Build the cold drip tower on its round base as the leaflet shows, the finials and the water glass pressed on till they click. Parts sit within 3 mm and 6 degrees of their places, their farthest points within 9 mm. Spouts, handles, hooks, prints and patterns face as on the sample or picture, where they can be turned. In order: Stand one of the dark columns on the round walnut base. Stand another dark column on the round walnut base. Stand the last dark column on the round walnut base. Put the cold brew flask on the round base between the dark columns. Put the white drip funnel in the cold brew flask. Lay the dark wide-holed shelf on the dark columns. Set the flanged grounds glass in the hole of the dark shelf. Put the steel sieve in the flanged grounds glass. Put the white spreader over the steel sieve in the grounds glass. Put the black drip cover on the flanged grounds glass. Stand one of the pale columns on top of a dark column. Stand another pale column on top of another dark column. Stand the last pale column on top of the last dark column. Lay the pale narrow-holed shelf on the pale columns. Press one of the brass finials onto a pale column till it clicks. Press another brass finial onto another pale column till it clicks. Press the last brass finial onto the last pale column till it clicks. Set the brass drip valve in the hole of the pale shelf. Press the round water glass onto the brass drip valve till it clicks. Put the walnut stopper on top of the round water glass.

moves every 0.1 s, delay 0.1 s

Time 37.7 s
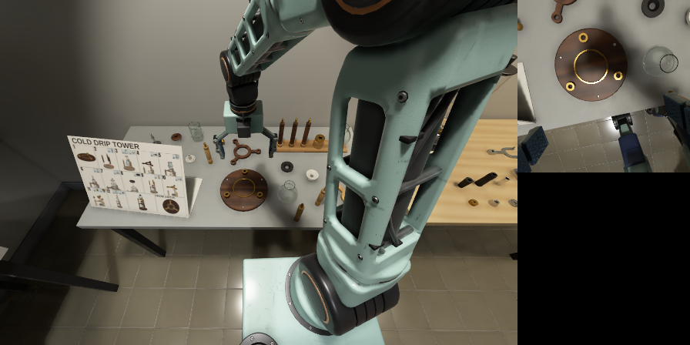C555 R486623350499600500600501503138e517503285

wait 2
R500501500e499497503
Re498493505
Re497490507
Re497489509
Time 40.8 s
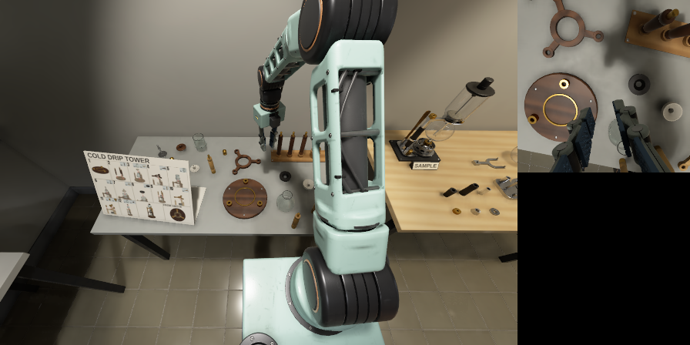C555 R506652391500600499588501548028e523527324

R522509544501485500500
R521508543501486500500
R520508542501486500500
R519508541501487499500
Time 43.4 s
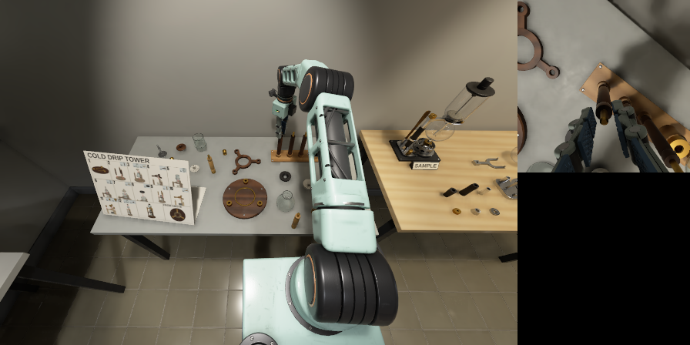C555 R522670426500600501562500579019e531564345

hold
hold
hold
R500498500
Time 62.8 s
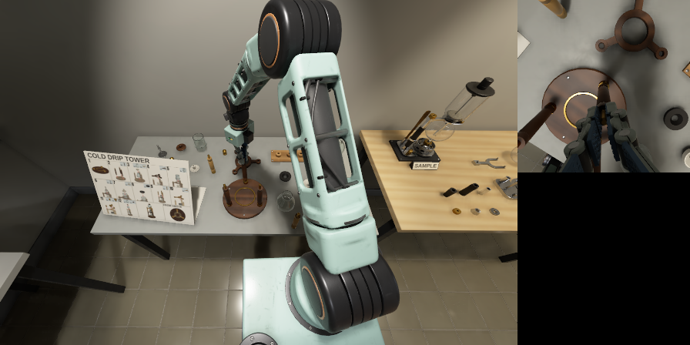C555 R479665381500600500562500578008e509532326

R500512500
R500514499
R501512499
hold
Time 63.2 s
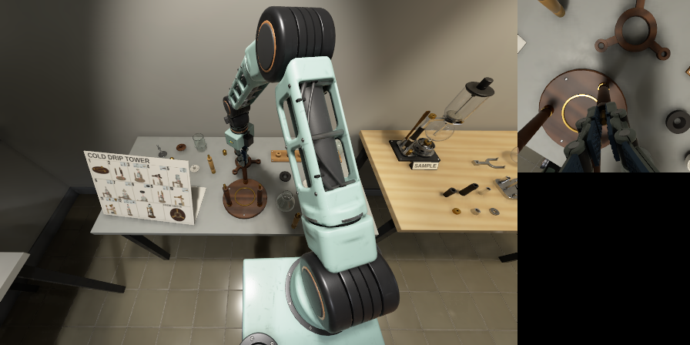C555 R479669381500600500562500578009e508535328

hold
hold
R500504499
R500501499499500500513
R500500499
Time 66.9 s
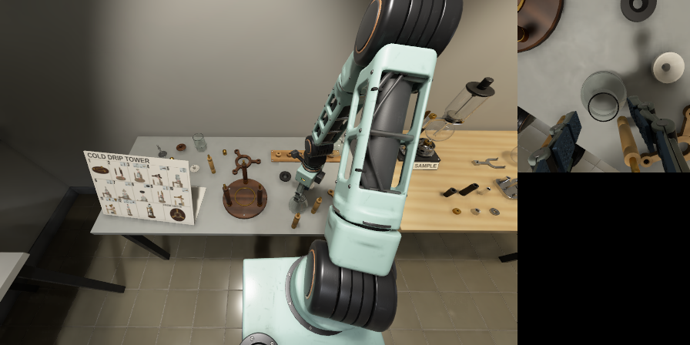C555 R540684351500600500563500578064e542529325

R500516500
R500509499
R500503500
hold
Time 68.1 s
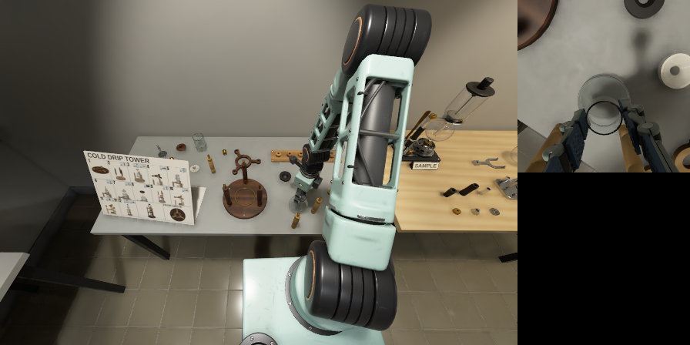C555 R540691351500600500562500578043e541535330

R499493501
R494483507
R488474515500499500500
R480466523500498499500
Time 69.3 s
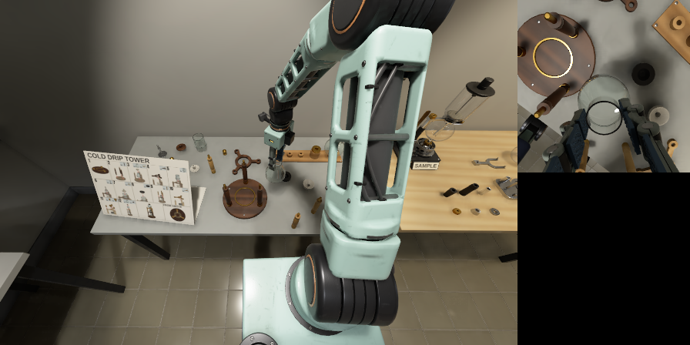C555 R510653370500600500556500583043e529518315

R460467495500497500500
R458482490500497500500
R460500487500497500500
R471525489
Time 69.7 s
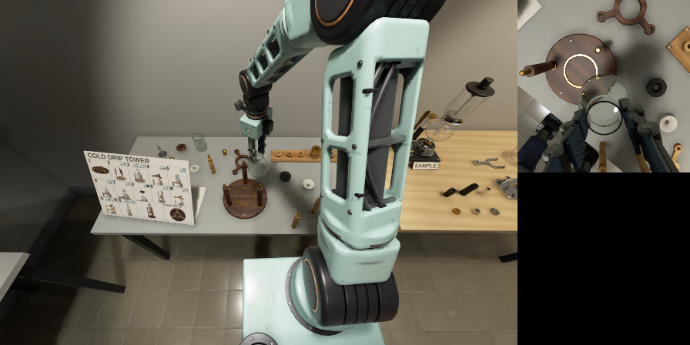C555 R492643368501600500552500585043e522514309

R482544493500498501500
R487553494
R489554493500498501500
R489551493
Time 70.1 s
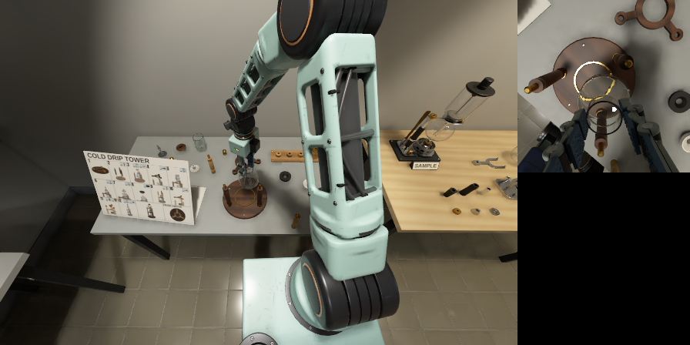C555 R483662364500600499550500587043e515521317

R490548494501499500500
R492538495501499500500
R495526496
R497512498
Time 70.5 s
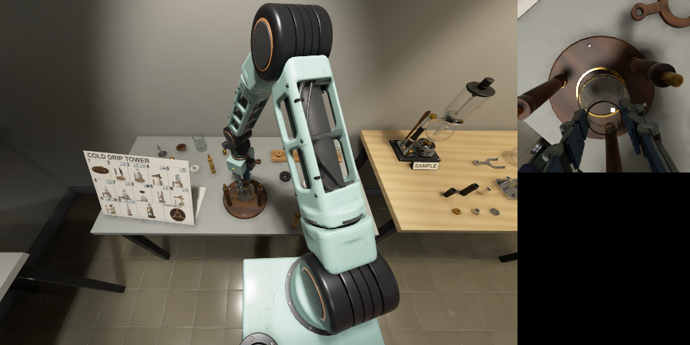C555 R480681361500600500548500588043e507533326

hold
hold
hold
R500503499
R500507498
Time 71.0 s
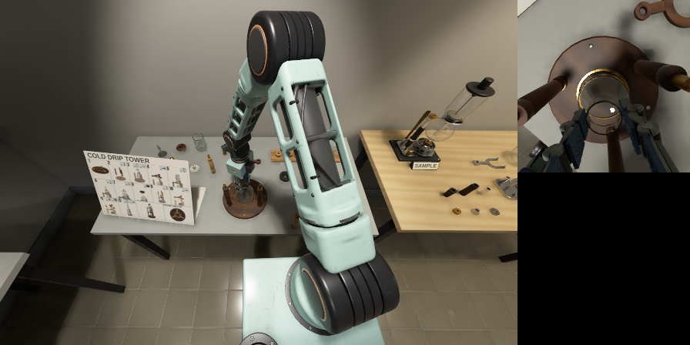C555 R479683361500600500548500588043e505535328

R499509499
R499508499
R500505500500499500500
hold
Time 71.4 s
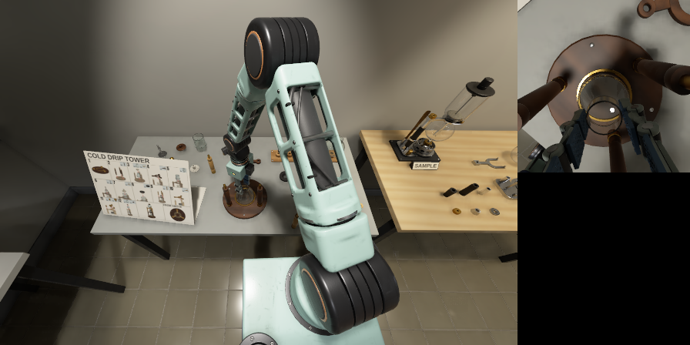C555 R479687360500600500548500588043e504538329

hold
hold
R500500500500500500514
hold
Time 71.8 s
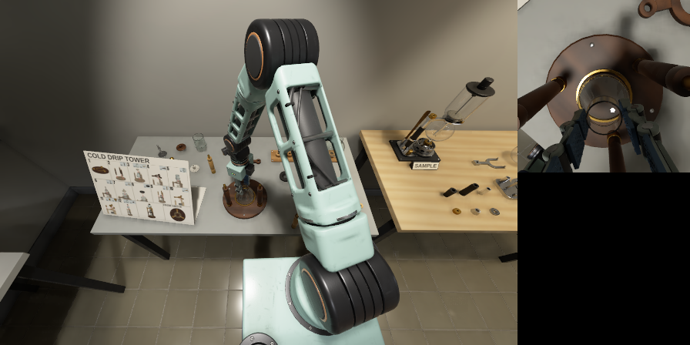C555 R479687361500600500548500588043e504538329

hold
hold
R500498500
R500489500
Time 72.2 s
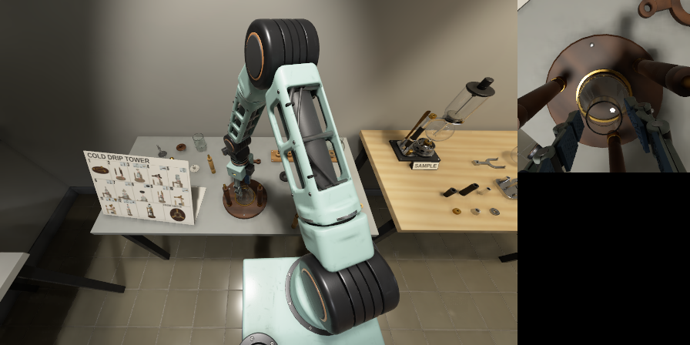C555 R479687361500600500548500588057e504538329

R502478502
R511474511500501500500
R522477522500502500517
R531489529499503500500
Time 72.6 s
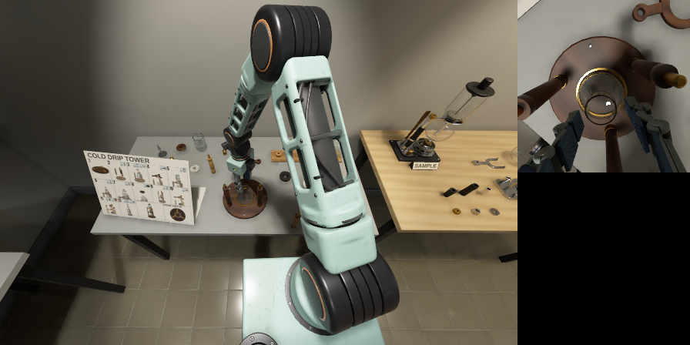C555 R481679363500600500548500588057e508533327

R536500531499503500500
R539508528500503500500
R542510526501503500500
R542512521500503500500
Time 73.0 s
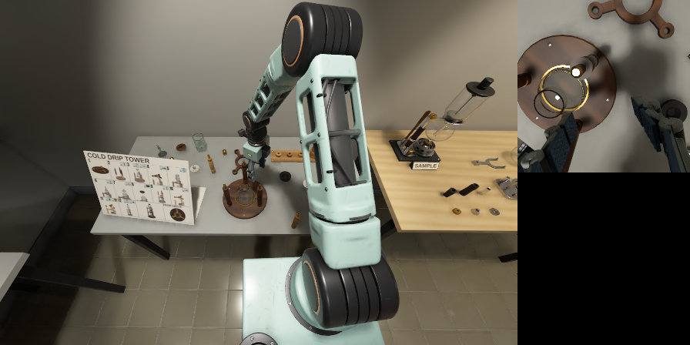C555 R496678375500600500552500586074e519535331

R544515518500503500500
R545516514501503500500
R546516509501503500500
R547516503
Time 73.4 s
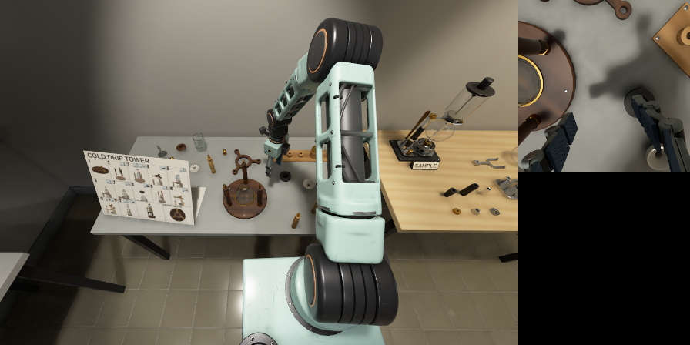C555 R515684383499600500556501583074e531541335

R546515500500502500500
R547515495500503499500
R546515491500503499500
R543516488500503500500
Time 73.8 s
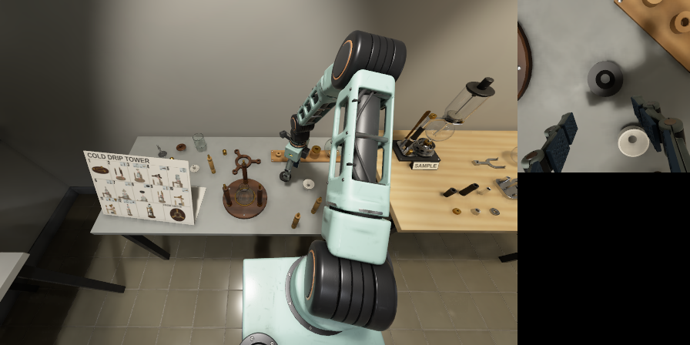C555 R536691384500600500559501581074e544546337

R541515487500503500500
R531511489
R521507492501501500500
R510503495
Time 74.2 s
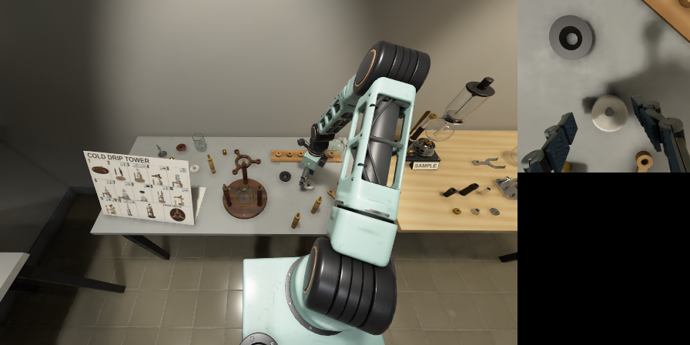C555 R553697378499600500562501579074e555550335

R503501498
R500500500
hold
R500501500
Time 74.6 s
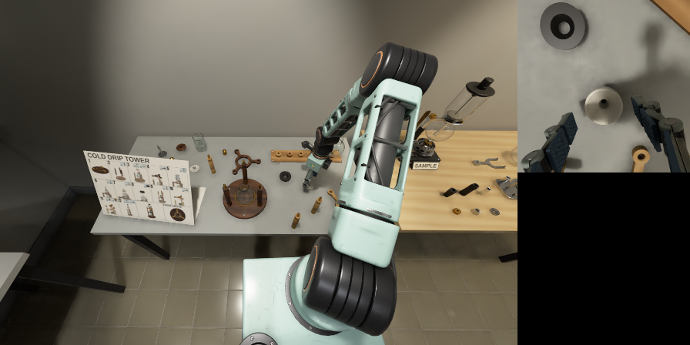C555 R556698377499600500562500578074e557550335

R500509501
R499518501499500499500
R499520501
R500515500
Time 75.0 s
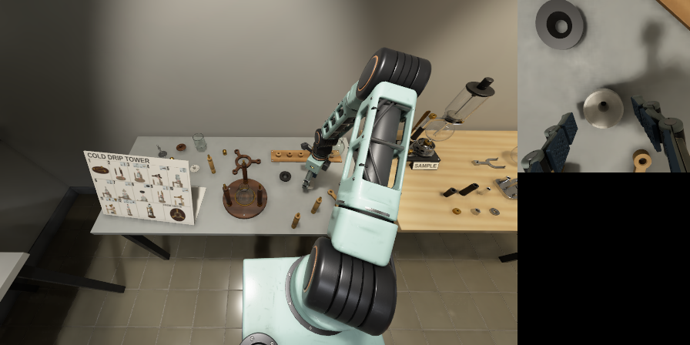C555 R556702377500600500562500578074e556553337

R501508500
hold
hold
R499499500500500500474
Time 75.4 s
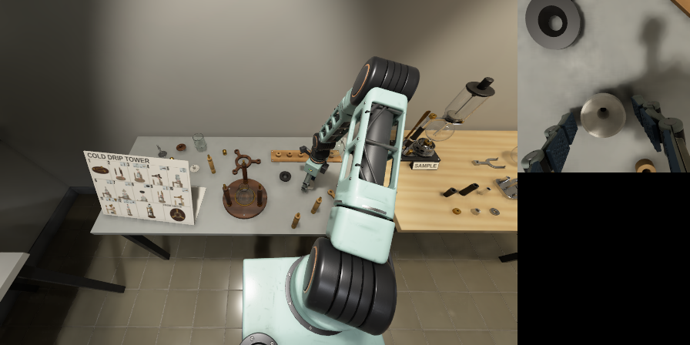C555 R556706377500600499562500578074e556557338

hold
R500500500
hold
hold
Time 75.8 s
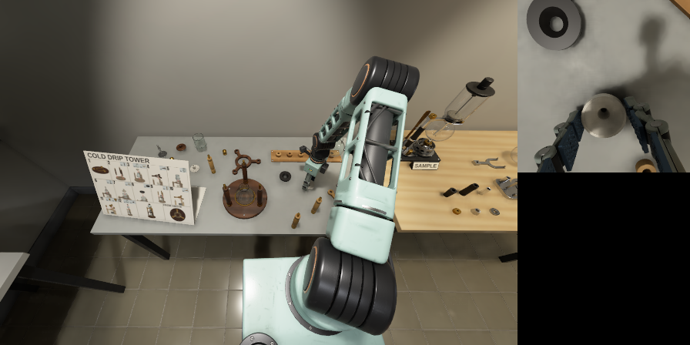C555 R556706377500600499562500578053e556557338

hold
hold
R500497500500500500493
R499493500500500500504
R491485501
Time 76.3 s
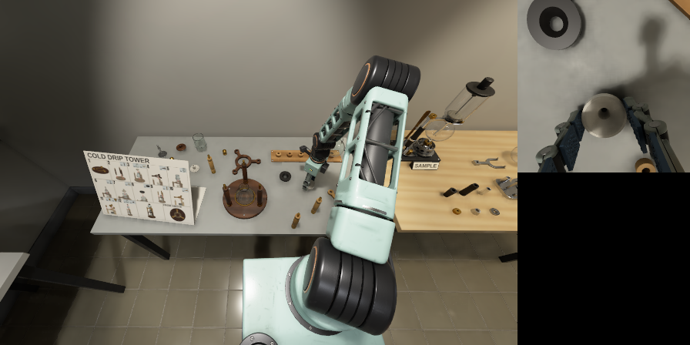C555 R556705377500600499562500578053e556557338

R481479502500499500500
R469476504500498500500
R459478503500497500500
R455480501500497500500
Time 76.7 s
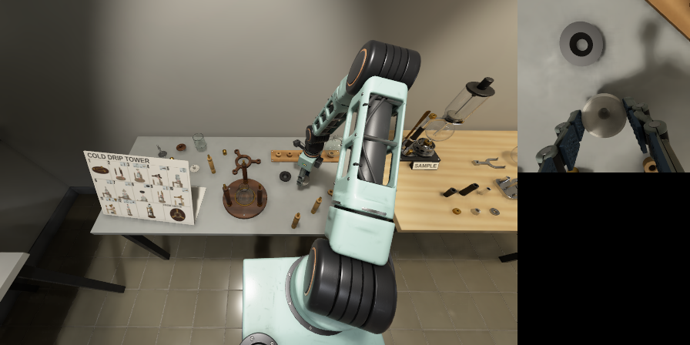C555 R546696378500600500560500580053e551549337

R454480500500497500500
R454479497499497500500
R455479496499497500500
R456480493500497501500
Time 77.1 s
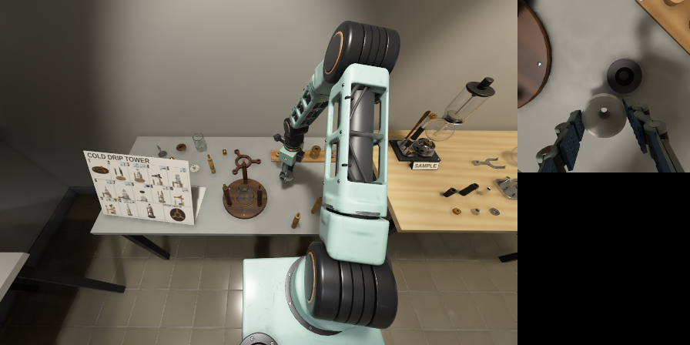C555 R526687378501600499557500582053e537542335

R456480491500497501500
R456480489
R455481487500498500500
R455486484500497500500
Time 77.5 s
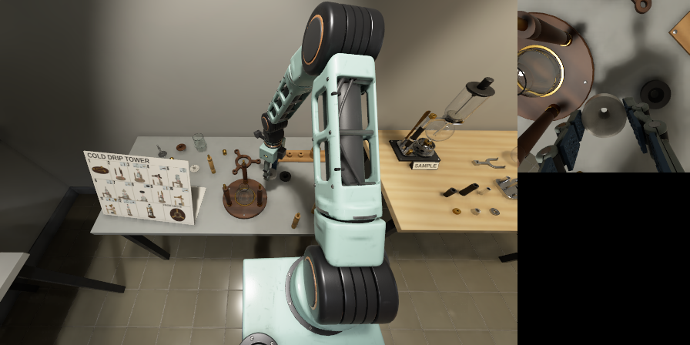C555 R506678374500600500554500584053e526535331

R457492482500496500500
R458499480
R460505479499497501500
R469506484
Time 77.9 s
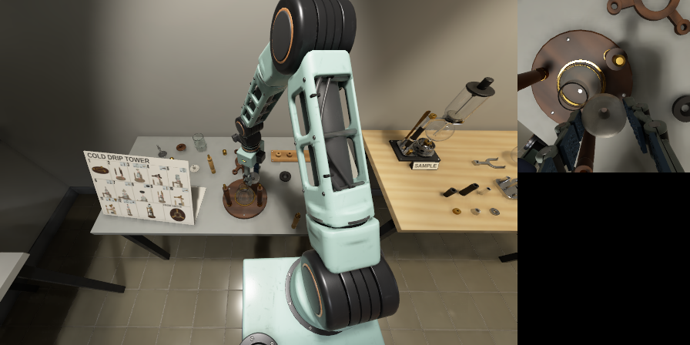C555 R487676365500600500550500587053e513531326

R480504489
R490502493500499500500
hold
R500500500
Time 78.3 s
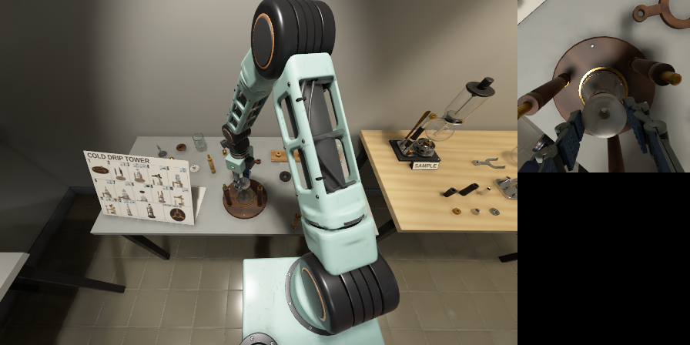C555 R479677361500600499548500588053e507532325

hold
R500501500
R500507500
R499514500
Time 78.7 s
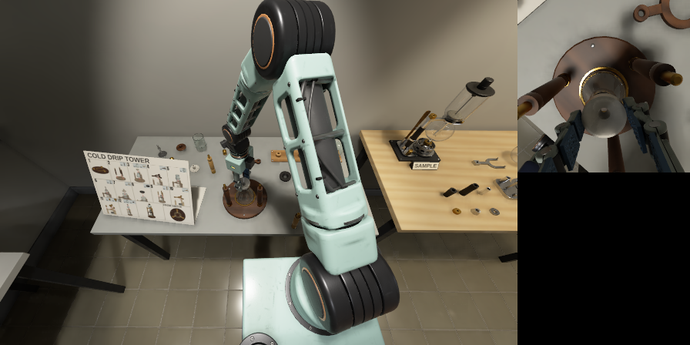C555 R479678361500600499548501588053e507532325

R499515501
R500512501
hold
hold
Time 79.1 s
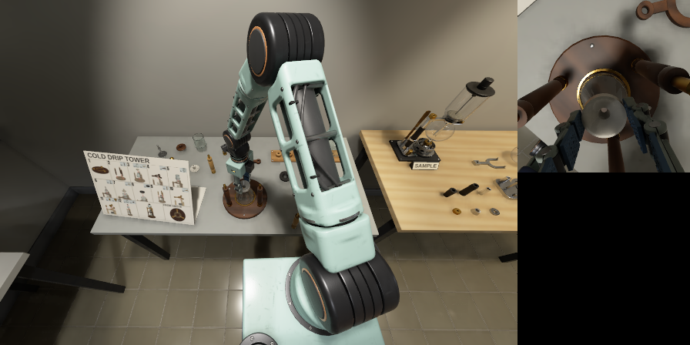C555 R479684361500600499548501588053e505536328

R500501499500500500513
hold
R500501500
hold
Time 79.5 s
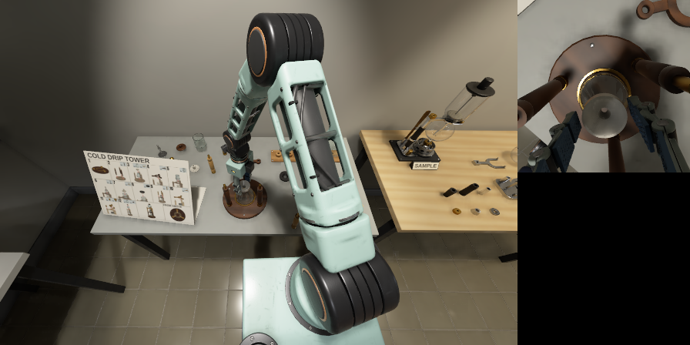C555 R479684361500600499548501588066e505536328

R500499500
R500493500
R502485501
R511474504500502500500
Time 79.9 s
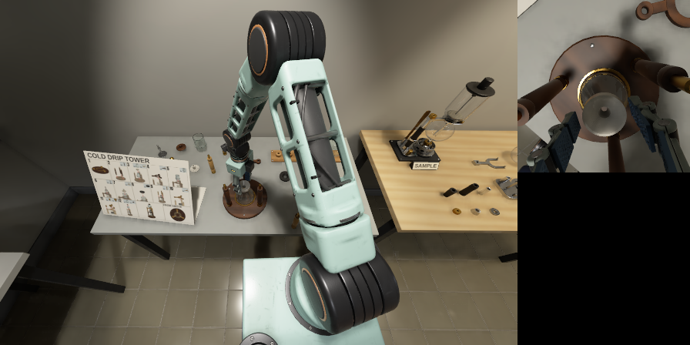C555 R479682361500600499548501588066e505535328

R521467508500504500540
R527463511500505500540
R531463513500506500540
R537467516500506500535
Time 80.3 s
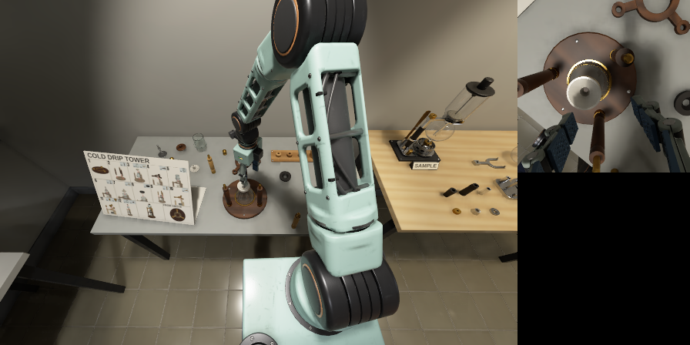C555 R488667365500600500553500585078e514526322

R541474517500506500500
R545486520500507500500
R547497520499507500500
R549502521499507500500
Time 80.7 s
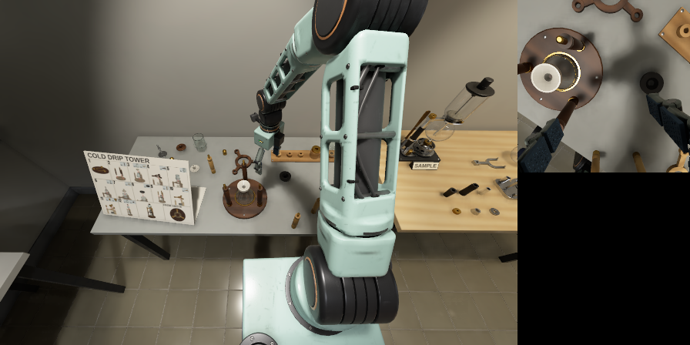C555 R507658373500600500561500579108e525521318

R548502521500507500500
R548502520501507500500
R546502519501507500500
R536501515500505499500
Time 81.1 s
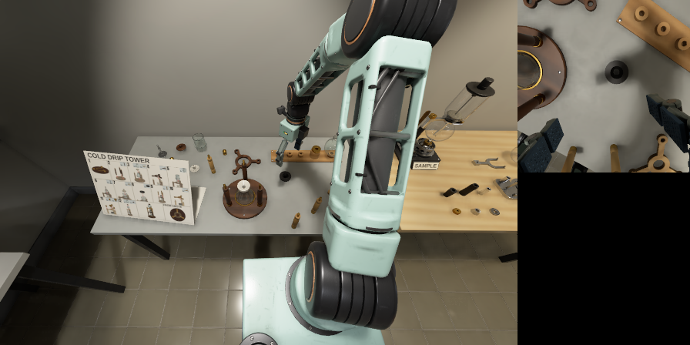C555 R528659382499600500569501572108e536524321

R525501510500504499500
R511501505
R503500502
hold
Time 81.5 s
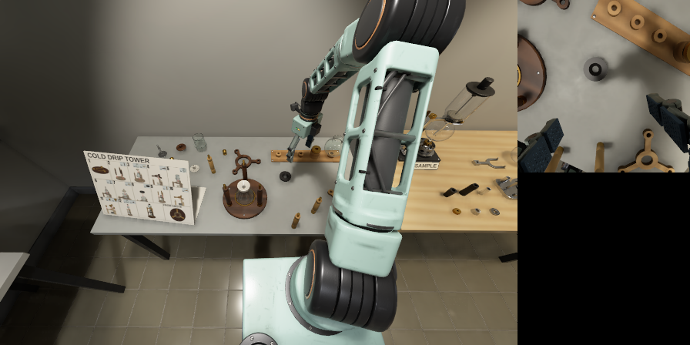C555 R538659386499600500573501569108e542527323

hold
hold
R500500500
B500502500
B501504500
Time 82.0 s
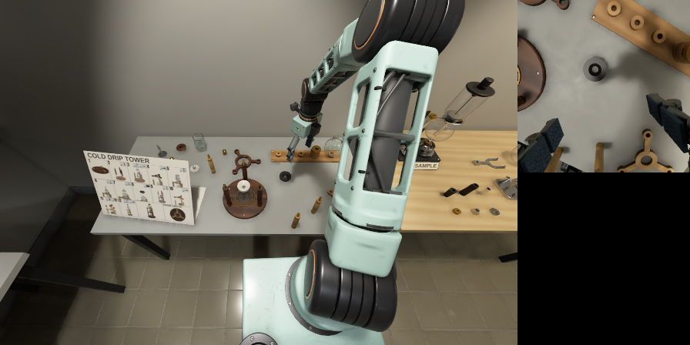C555 R538659386500600500573500569108e541527323

B501507500
B501510499
B502514499
B503516499
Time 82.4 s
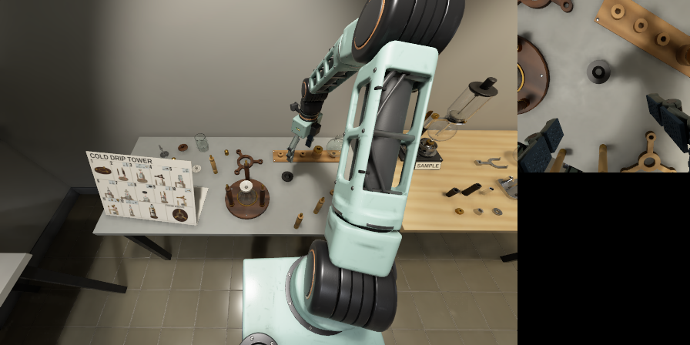C555 R538659386499600500573500569108e542527323

B503519499
B503521499
B504524499
B504527498
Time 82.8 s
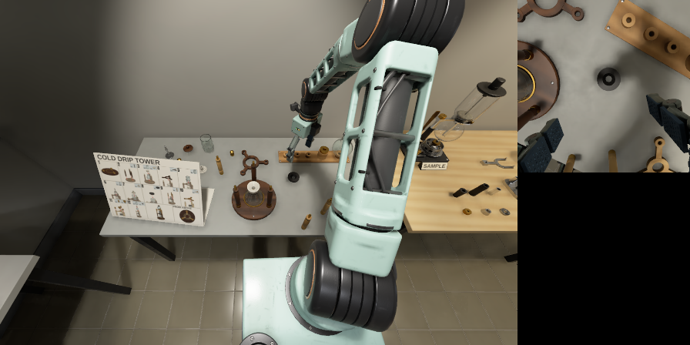C555 R538659386499600500573500569108e543527323

B504529498
B504530498
B505531499
B506534498
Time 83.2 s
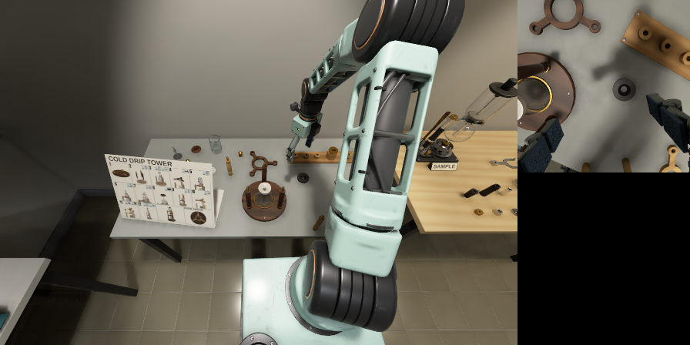C555 R538659386499600500573500569108e543527323

B506535498
B505536498
B505537498
B506538498
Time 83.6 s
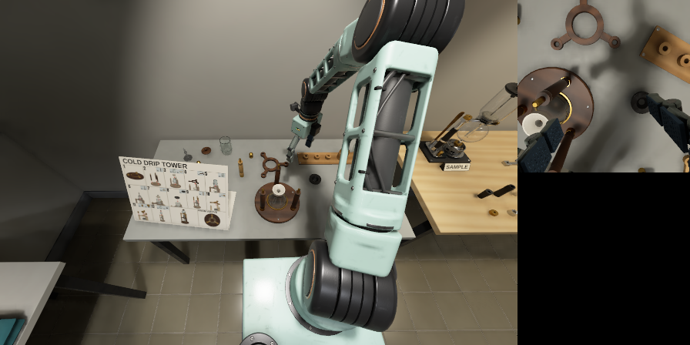C555 R538659386500600500573500569108e543527323

B506539498
B506538498
B506539498
B506538498
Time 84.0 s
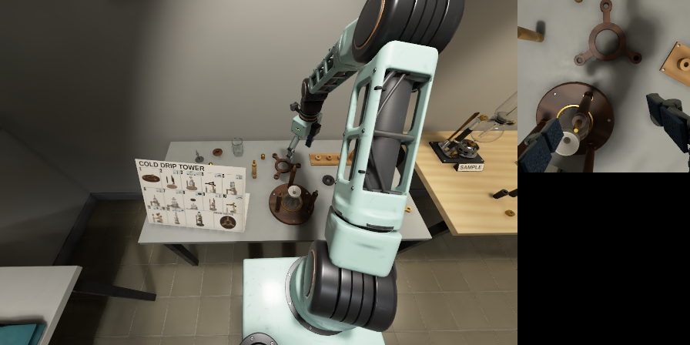C555 R538659386500600500573500569108e543527323

B506538498
B506538497
B505536498
B505536498
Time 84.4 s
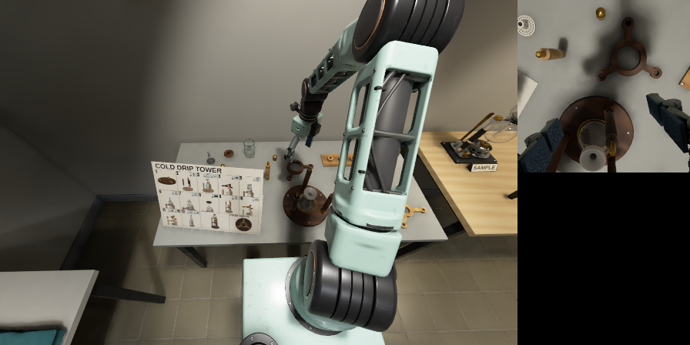C555 R538659386500600500573500569108e543527323

B505534498
B505533498
B505532498
B505529498
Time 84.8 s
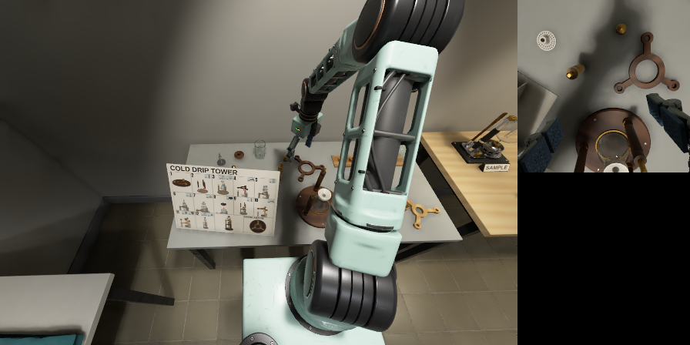C555 R538659386500600500573500569108e543527323

B504527499
B503524499
B503522499
B503519499
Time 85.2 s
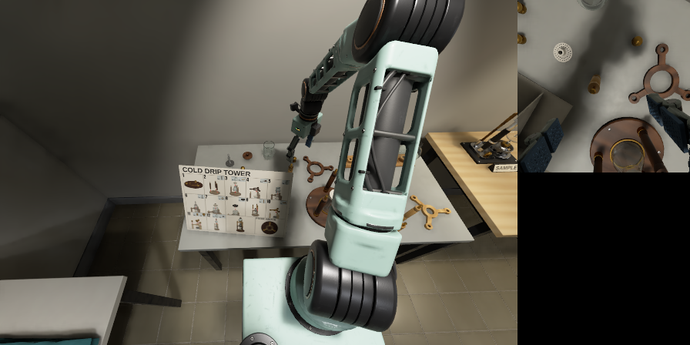C555 R538659386500600500573500569108e543527323

B503517499
B502514499
B502511499
B501509499
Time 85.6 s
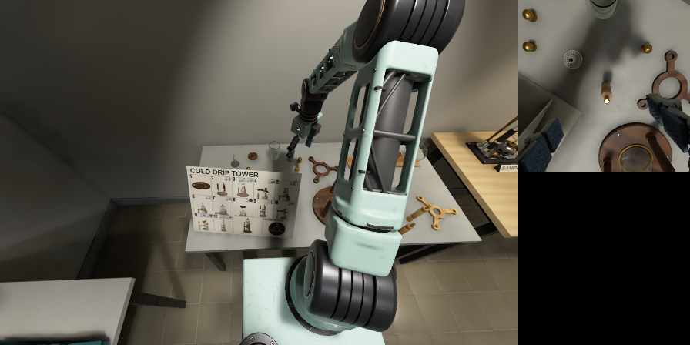C555 R538659386500600500573500569108e542527323

B501506500
hold
hold
hold
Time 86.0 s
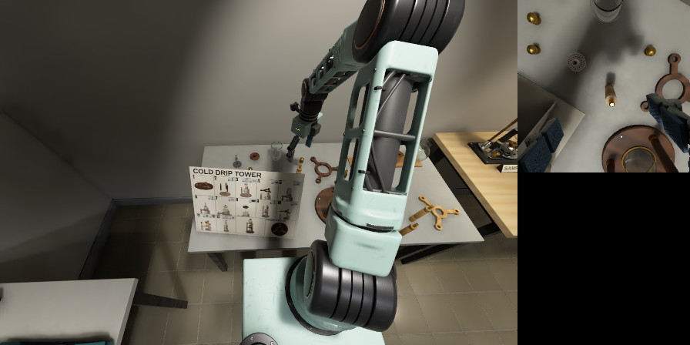C555 R538659386500600500573500569108e541527323

hold
hold
R508504503500501500500
R518508507500502500500
R529514512500504500500
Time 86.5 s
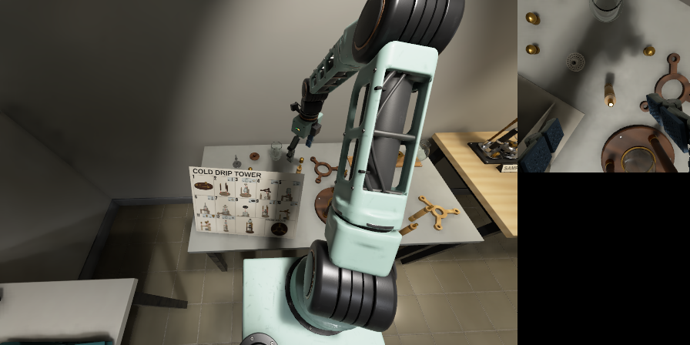C555 R539660386500600500573500568108e542527324

R538518516500505500500
R542520518500505500500
R543521518500505500500
R538527516501505500500
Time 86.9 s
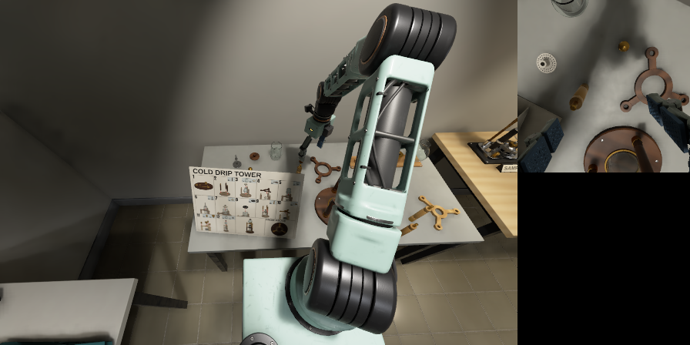C555 R554667393499600499577501563108e550536329

R534534513501505500500
R527540511501504499500
R523544510501504499500
R520545509501504499500
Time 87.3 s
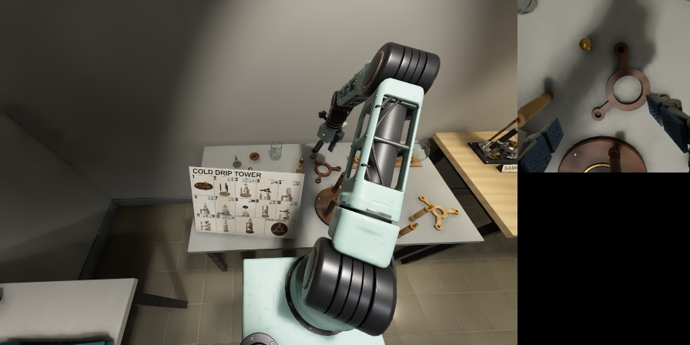C555 R569682399499600499582501558108e558552335

R518542508501503500500
R514533506501503500500
R510523505
R505511503
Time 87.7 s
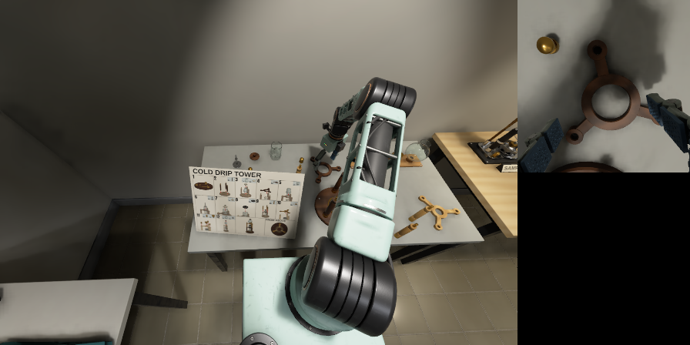C555 R578699402499600499585501553108e562569339

hold
hold
hold
R500509501
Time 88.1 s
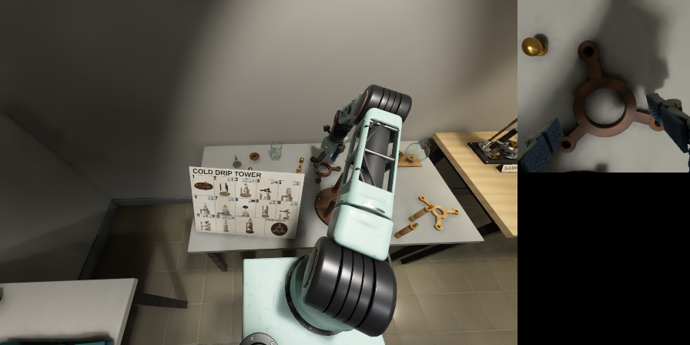C555 R579702403499600500585500553108e563572340

R500518501500501500500
R500520500
R500514501
R500508500501500499500
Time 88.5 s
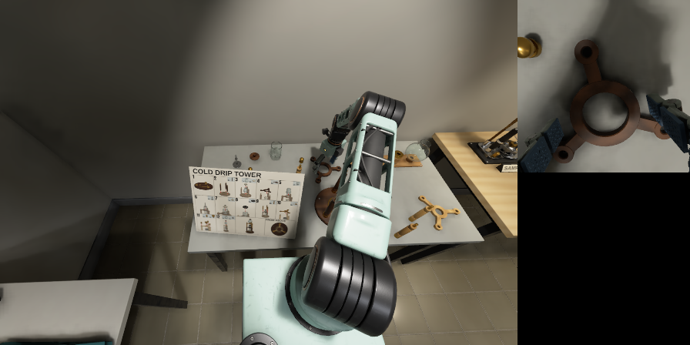C555 R579708403499600500585501552108e563578341

hold
hold
R501499500500500500468
hold
